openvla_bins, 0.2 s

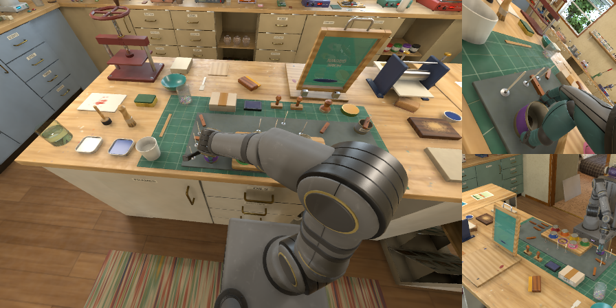R -80 -3 653, 0 58 81, -16 -80 58, 52, tips 13 7 104, 18 71 105, 3 72 105. Base. Head 6 54. Camera 572, 0 -58 -81

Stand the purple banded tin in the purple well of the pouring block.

132 118 116 128 128 128 116 128 128 128 128 128 128 128 128 128 128 128 128 128 128
